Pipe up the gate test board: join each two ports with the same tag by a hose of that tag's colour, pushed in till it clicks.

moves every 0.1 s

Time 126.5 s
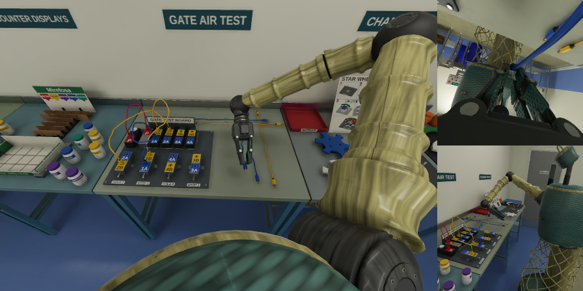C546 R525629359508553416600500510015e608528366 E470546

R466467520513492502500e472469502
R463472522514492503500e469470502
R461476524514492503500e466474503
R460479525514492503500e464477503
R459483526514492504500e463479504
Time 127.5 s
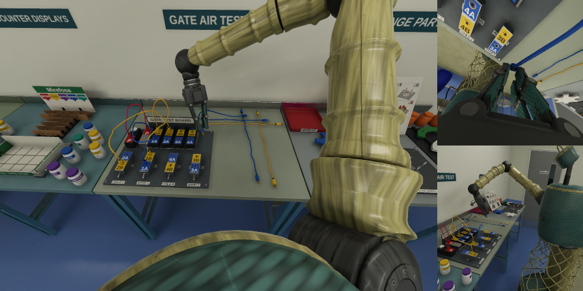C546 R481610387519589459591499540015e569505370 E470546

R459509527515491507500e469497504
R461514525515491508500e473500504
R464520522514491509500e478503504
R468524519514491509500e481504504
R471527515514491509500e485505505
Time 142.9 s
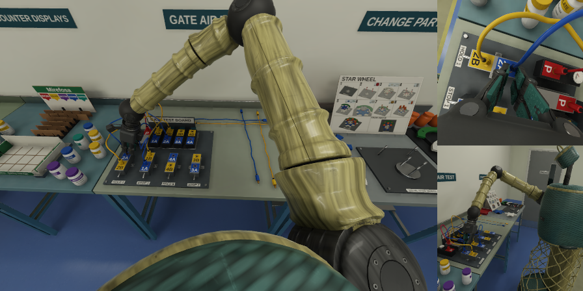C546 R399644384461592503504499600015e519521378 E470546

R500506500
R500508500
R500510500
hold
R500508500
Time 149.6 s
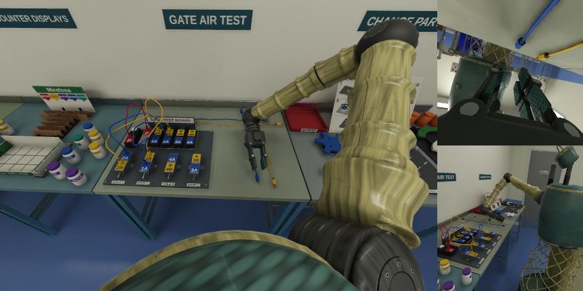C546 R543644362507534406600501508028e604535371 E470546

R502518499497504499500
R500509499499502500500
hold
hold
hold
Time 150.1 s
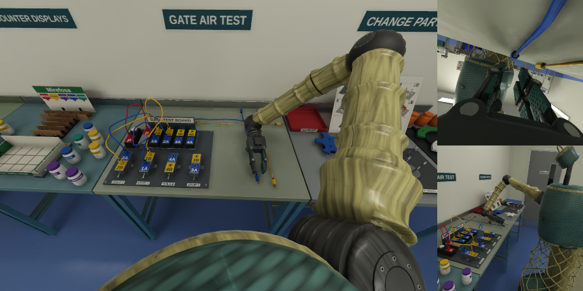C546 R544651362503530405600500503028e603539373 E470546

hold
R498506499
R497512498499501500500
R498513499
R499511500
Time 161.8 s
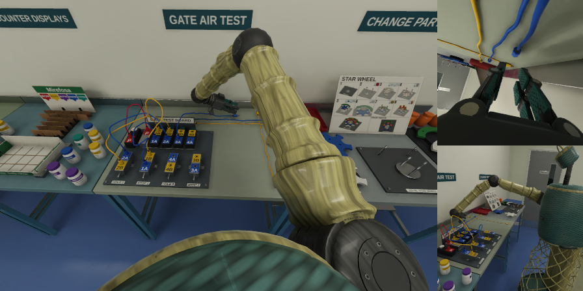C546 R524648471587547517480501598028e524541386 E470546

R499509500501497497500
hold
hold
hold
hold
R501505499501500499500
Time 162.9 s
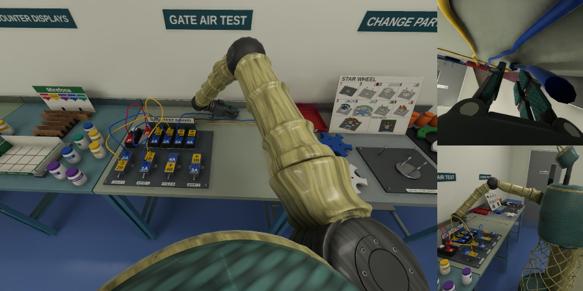C546 R524656471588542521477500597028e520547386 E470546

hold
R500500500
R500499500500500500472
hold
hold
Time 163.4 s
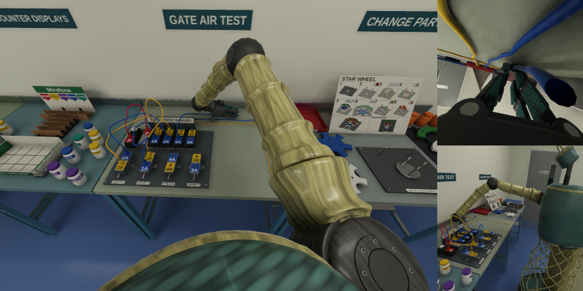C546 R524656471588542521477500597013e520547386 E470546

hold
hold
hold
R500498499
R500490498499500503500
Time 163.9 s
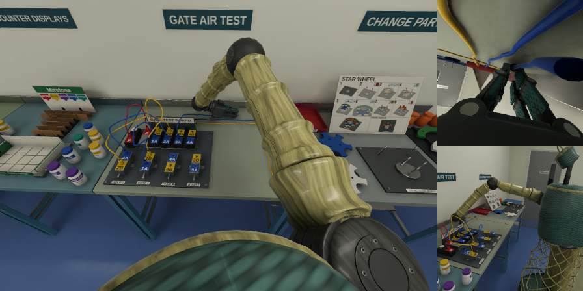C546 R524656471588542521477500597013e520547386 E470546

R500479496498501507500e519476498
R498468491498501511500e530464496
R495462484497501514500e536455492
R490461475496501515500e538452488
R488463468496501516500e540455486
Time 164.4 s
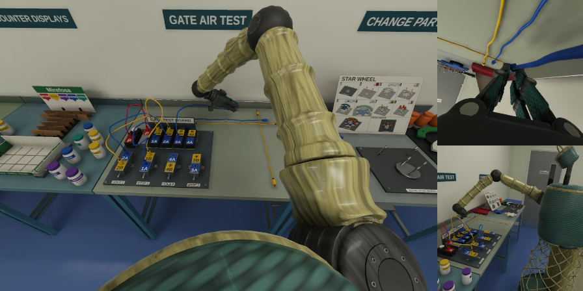C546 R522642466579558519477499597013e535527383 E470546

R485467464496501516500e540459484
R484471461496501515500e540466484
R482475458496501515500e540472485
R482479456496501515500e539477485
R481481455496501515500e538481485
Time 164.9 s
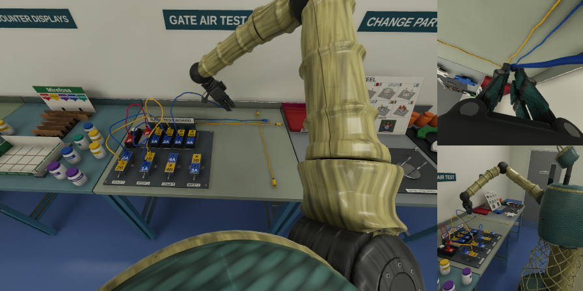C546 R513625442557581514478499598013e557508374 E470546

R480484454496501515500e537486486
R480487453496501515500e536490487
R480490453496501515500e534493488
R479492453496501515500e533497489
R479494452496501515500e532501490
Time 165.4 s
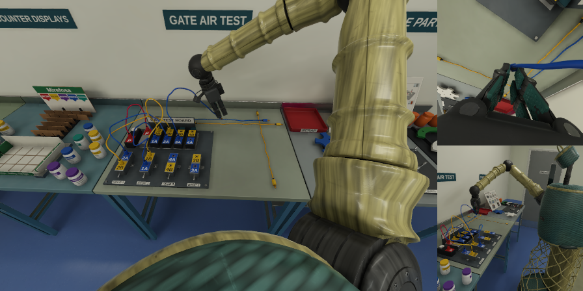C546 R501618417532594509479498598013e576502367 E470546

R479498452496501515500e531504492
R478501452496501516500e529507494
R479505452496501516500e528510496
R479508452496501516500e526513497
R479513454496501517500e524516499
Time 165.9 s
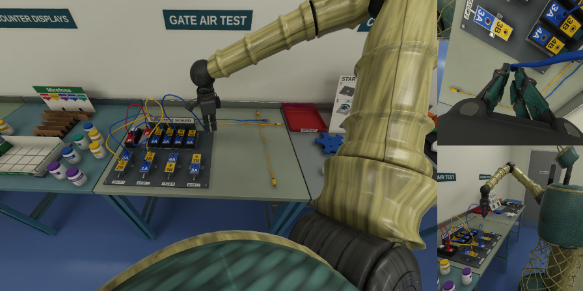C546 R491618394507600503481498598013e591505363 E470546

R480518455496500517500e523520502
R482525459496500517500e521526505
R484532465496501518500
R489534476496501516500
R494533485497500513500
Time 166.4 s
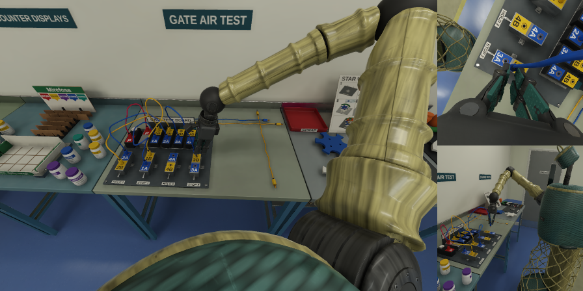C546 R481631372475597497483499598013e601518366 E470546

R498527492498500510500
R499518497499501507500
R500509499e506512502
R500503500e503506501
R500501500e501502501
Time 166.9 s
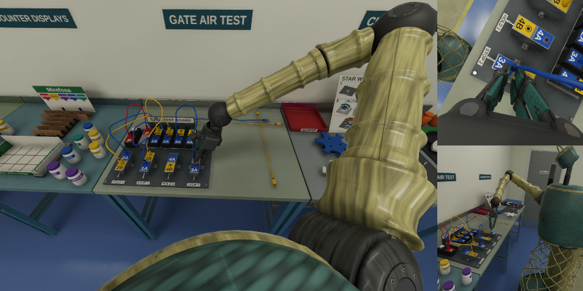C546 R480641369463593495484499599013e605526367 E470546

hold
hold
hold
hold
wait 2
R500504497
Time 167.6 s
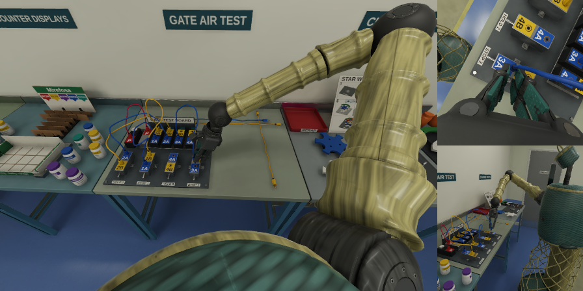C546 R480641369463593495484499599013e605526367 E470546

R500508495499499501500
R499508496
R499506498
R500506499
R500506500
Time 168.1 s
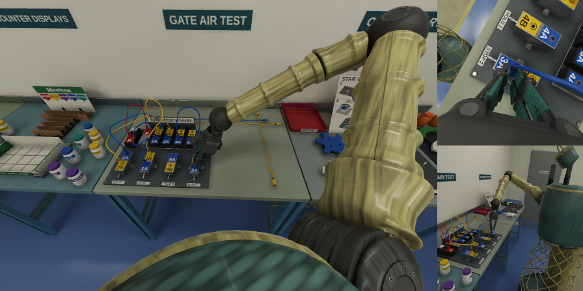C546 R480645368462592494483499599013e604528369 E470546

R500507500
R500508500
R500507500
hold
hold
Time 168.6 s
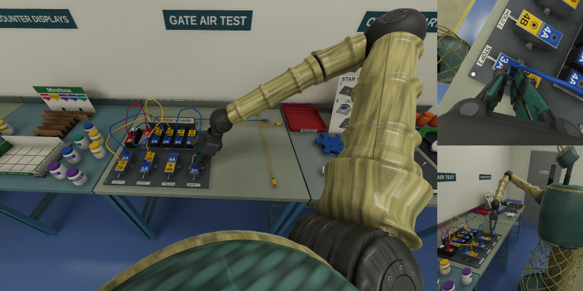C546 R480647368461592494483499599013e604529369 E470546

hold
R500509499
R501514499
R501517499
R501518499
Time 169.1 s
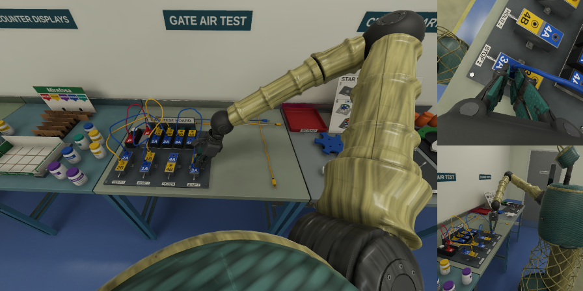C546 R480649368459591494483499599013e604530370 E470546

R501518499
hold
hold
hold
hold
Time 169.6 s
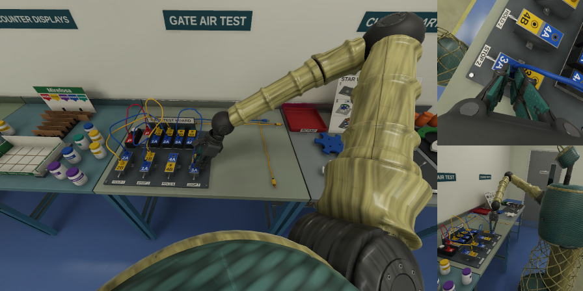C546 R480649369458591494483499599013e604530370 E470546

hold
R501509499
R501503499e491495503
R501499499
R501497499
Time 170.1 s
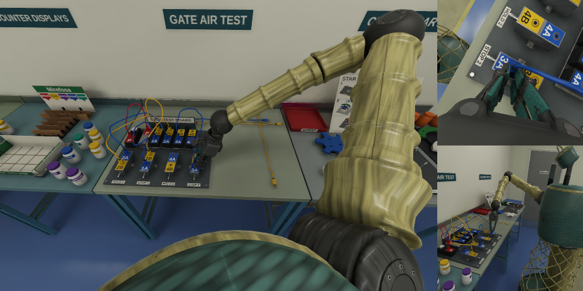C546 R480648368461592494483499599013e604529369 E470546

hold
hold
R501498499500500500515
R501499499
hold
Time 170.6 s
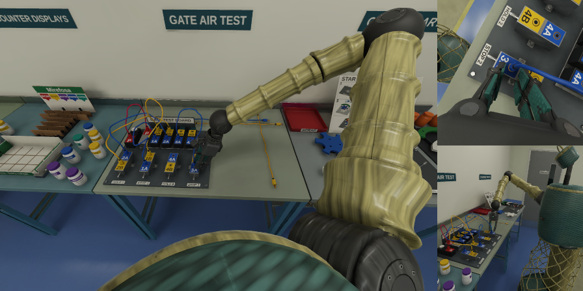C546 R481648368462592494483499599028e603528370 E470546

hold
R499497500
R500492499500500499500
R500484497500501497500
R500477495501501494500
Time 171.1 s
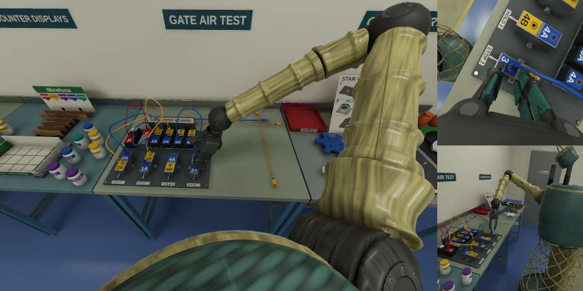C546 R481643367465593494484500599028e603526368 E470546

R504468496502501491500e494473490
R509460498502501488500e496470487
R518457505502501485500e499469484
R527460513502502483500e502471482
R534467520502502483500e505476482
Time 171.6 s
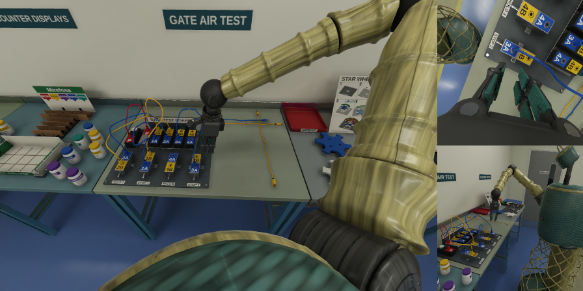C546 R491622370489599499486499599028e603510361 E470546

R538474525502502483500e505481485
R540481529502502484500e503486488
R541487531501502484500e501488491
R541491533501502484500e498490494
R541494534502502484500e495491496
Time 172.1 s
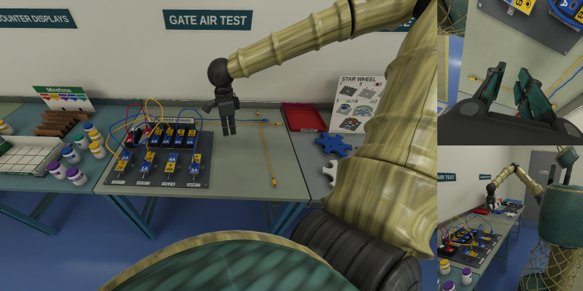C546 R513614387517598501490500599028e606504354 E470546

R542498535502501484500e493493499
R541501535502501485500e491494501
R541503535501502485500e489495503
R541505535501502485500e487496505
R540507535502501485500e485498507
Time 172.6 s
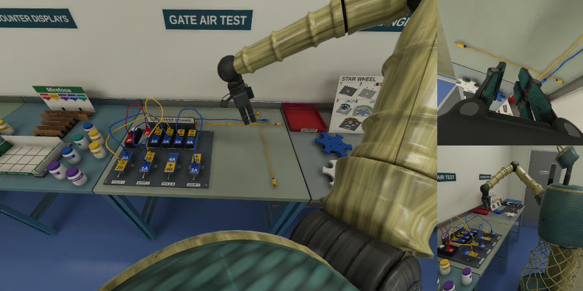C546 R535615406543590502493501600028e602501354 E470546

R540510535502501485500e483500510
R539511535501501486500e481502512
R539513535501501486500e480504514
R538515535502501485500e478507516
R538517534502501485500e476510518
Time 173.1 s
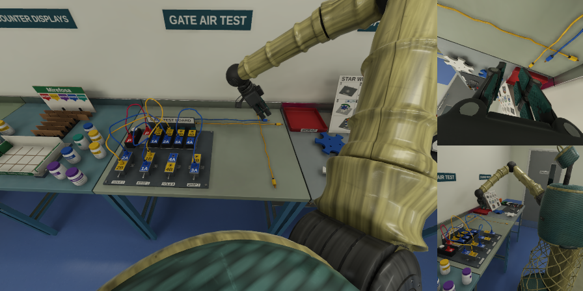C546 R556622425565576502496501600028e593503361 E470546

R537518534501501485500e475513519
R536520533501501485500e473516521
R535524533501501485500e472521523
R534526532501501485500e470526525
R532530530501501484500e468532526
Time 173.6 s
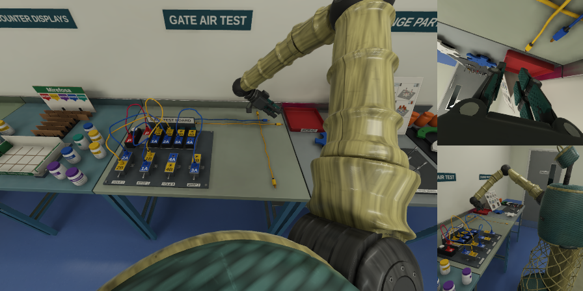C546 R576634442583555500499501600028e578514373 E470546

R528533528501501484500e465538526
R522533522500501485500e466540524
R515531515500501487500e470538520
R508524508501500490500e477530514
R503517503501499493500
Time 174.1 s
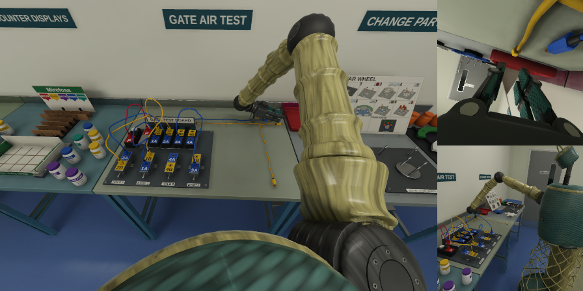C546 R584649451594535498502501600028e562533384 E470546

R501509500
R499502500500500499500
hold
R500500499
hold
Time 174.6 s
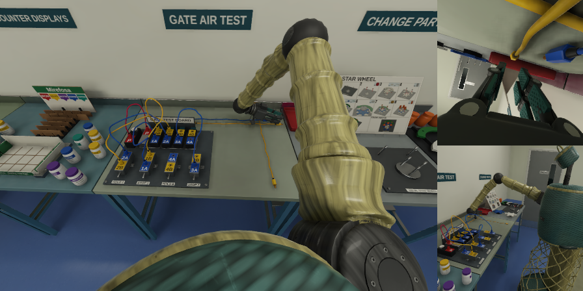C546 R585651452594533498502501600028e560536385 E470546

hold
hold
R500505498
R501511497501499500500
R501513498
R500510499
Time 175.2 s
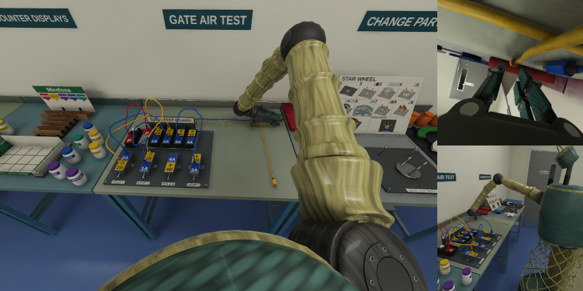C546 R585654451594533499501500600028e559538386 E470546

R499506499
R499503499
Re505502500
hold
hold
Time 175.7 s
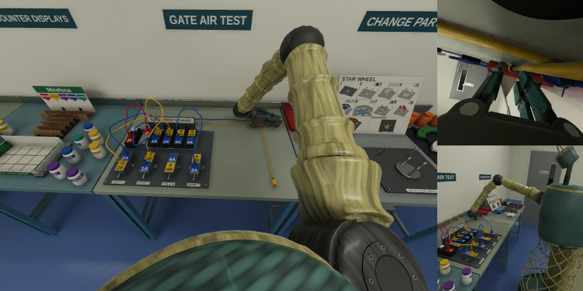C546 R585657451594533499501500600028e559540387 E470546

R499499499500500500472
R499499499
hold
hold
hold
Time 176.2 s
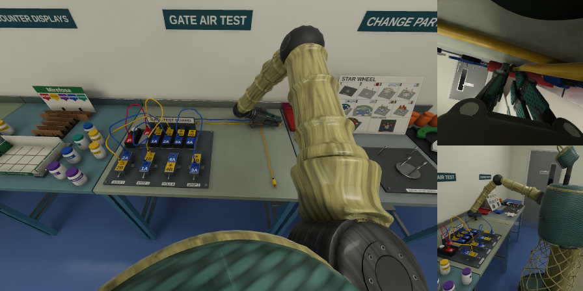C546 R585657451594533499501500600015e559540387 E470546

hold
R500488500500501502500
R500476500500501503500
R499463499500502504500e515471489
R498454500500503505500e519467486
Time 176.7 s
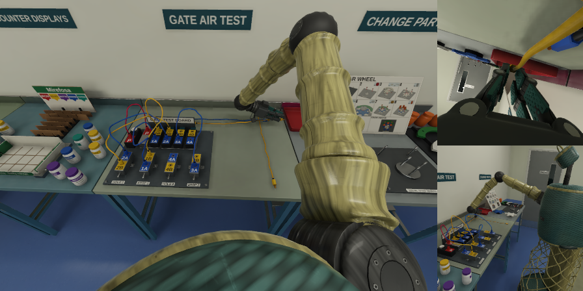C546 R585645451592538497503500600015e563532384 E470546

R497449501501503505500e519465484
R496447501501503505500e518466483
R494446501500503506500e517468482
R493446501500503506500e515470482
R492446501500504505500e512473483
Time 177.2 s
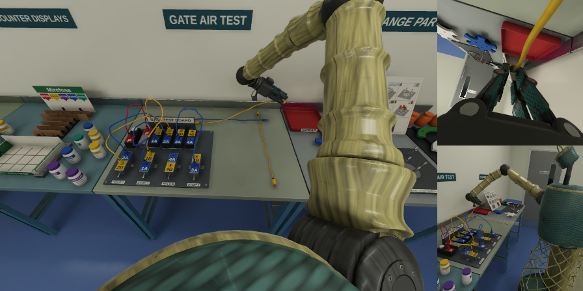C546 R582616452587548493508500600015e574513374 E470546

R491446502500504505500e510475483
R490447503501503506500e509476483
R489447502501503506500e508478484
R488446502501503506500e505480485
R488447502501503506500e503482487
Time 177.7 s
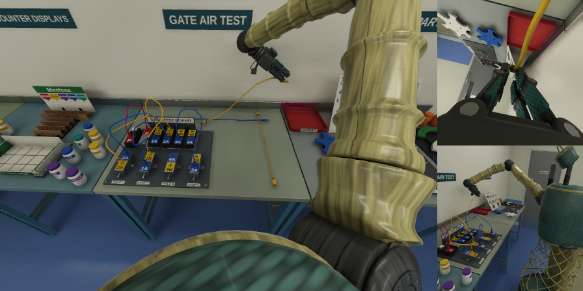C546 R576587454580559489514499599015e579500365 E470546

R487448503501503506500e493478486
R488448503501504506500e485475486
R487447502501504507500e486477486
R486447502501503507500e483477485
R488448502502504508500e486481487
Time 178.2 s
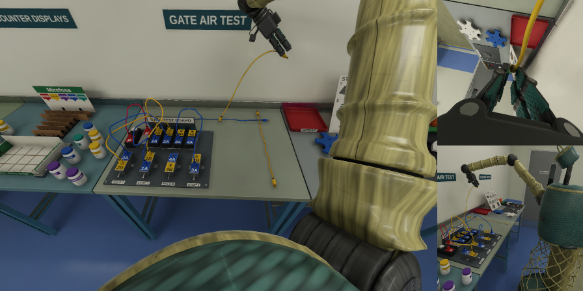C546 R569558455571569485521500598015e573488357 E470546

R487450502502505509500e488484489
R489463502503506511500e491488491
R491481502504506513500e501495494
R495514501504507514500e518505499
R500542500504507514500
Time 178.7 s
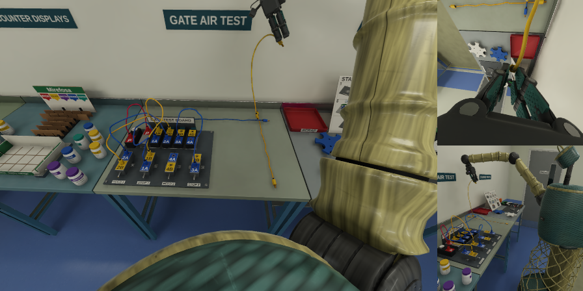C546 R565548457553583483531500595015e573484353 E470546

R502555499505507513500
R498555497505506513500
R485548492505505512500e527514501
R473541488505505511500e521511500
R462533486505505510500e511505500
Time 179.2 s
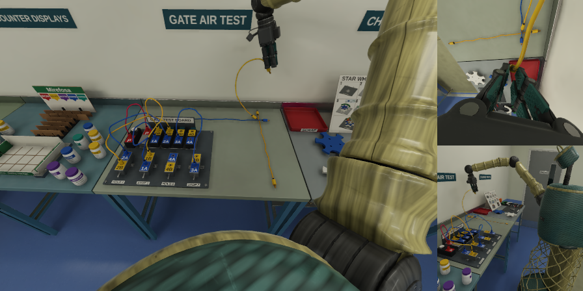C546 R557578453529595486543500590015e586490354 E470546

R455527485504505509500e504501500
R452522485504504508500e499499500
R450518484504503508500e496499500
R450516483504503507500e493498501
R450515483503504507500
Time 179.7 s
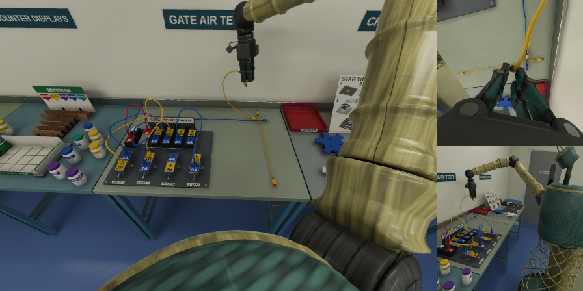C546 R531590444515598492549499587015e584490354 E470546

R449514484503504507500
R449514484504503507500
R449514484504503507500e487498503
R449514483504503506500e486499504
R449515483504503506500
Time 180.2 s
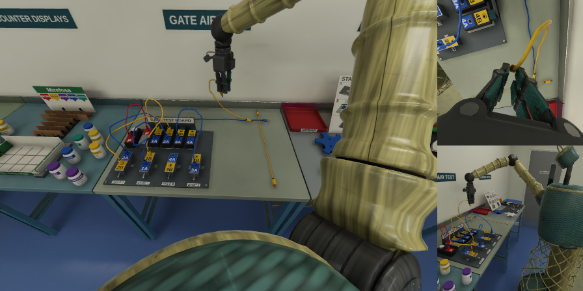C546 R506597437505600497555500584015e575488356 E470546

R449515484504503507500
R450515484504503507500
R451516484504503506500e476499504
R451519484504503506500e474500505
R452522485505503506500e471500505
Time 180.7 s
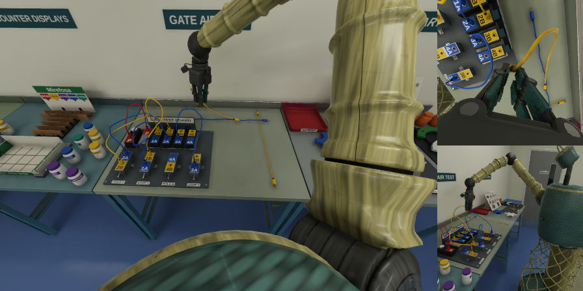C546 R476608427492600506561500580015e562487358 E470546

R453525486505503506500e468500505
R457530486505503507500e465502505
R463536488505503507500e464505505
R470542490505503506500e463508506
R480542494505503505500
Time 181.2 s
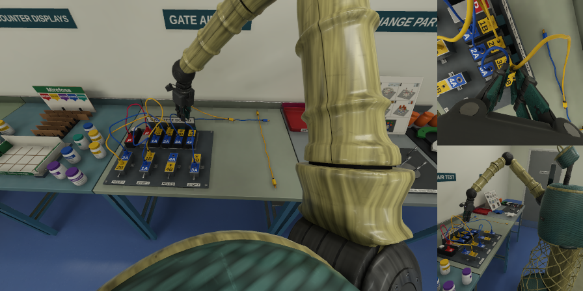C546 R458625421483598514565500576015e542489361 E470546

R489538497504502505500
R496529498503501504500
R500519499502501502500
R500509499
R500502500501500500500
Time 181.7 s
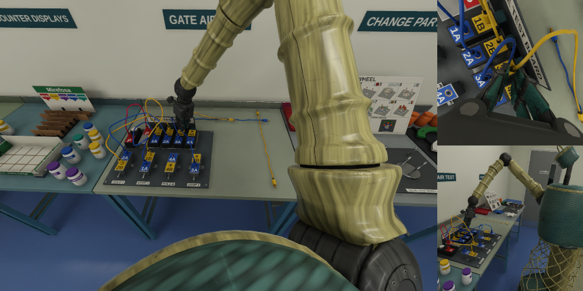C546 R455638420478596519567501574015e532492363 E470546

R500500500
hold
hold
hold
hold
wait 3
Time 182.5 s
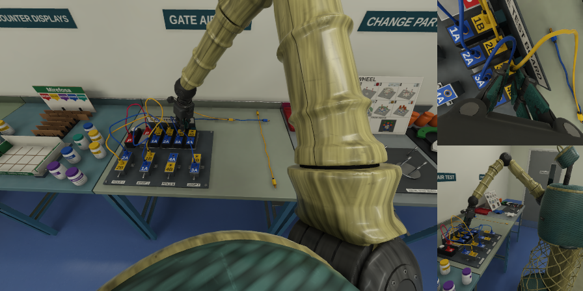C546 R455638420478596520567500574015e531492363 E470546

R499504499
R498509498
R498509498500500501500
R499507499
R500506499
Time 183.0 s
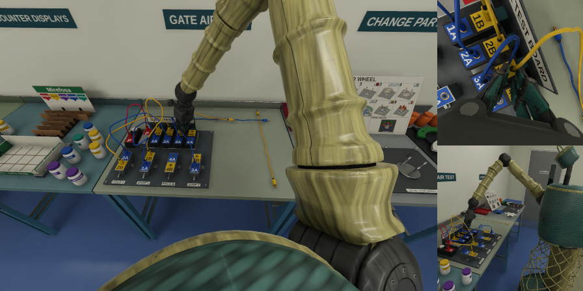C546 R454642420477595520567501574015e529493364 E470546

R500506499
R500507500
R500508500
R500508500
hold
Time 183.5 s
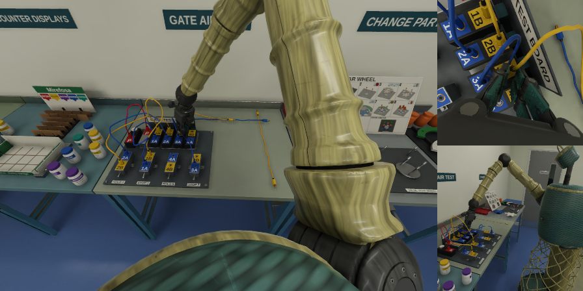C546 R454644420477595520567501574015e527494364 E470546

hold
R500509500
R500514499
R500518499
R500520500
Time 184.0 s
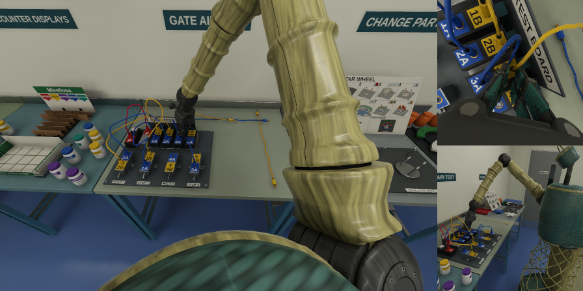C546 R454646420476595521568501574015e525495365 E470546

R501518499
hold
hold
hold
R500517499
R500510499
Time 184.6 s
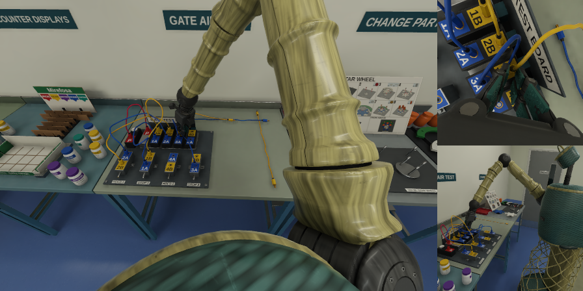C546 R454646421475595521568501574015e526495365 E470546

R500502499
R501499499e505501502
R501497499e504500501
Re502499501
R500497499
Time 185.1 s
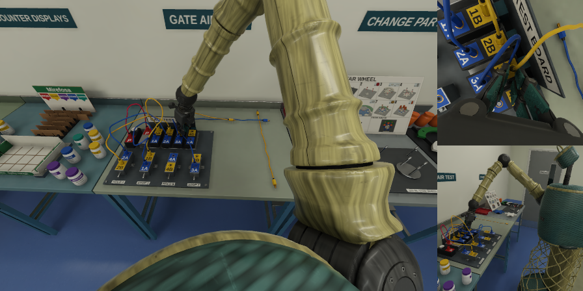C546 R455646420477595520567501574015e527495364 E470546

hold
hold
R501498499501500500513
hold
R501499499
R500500499
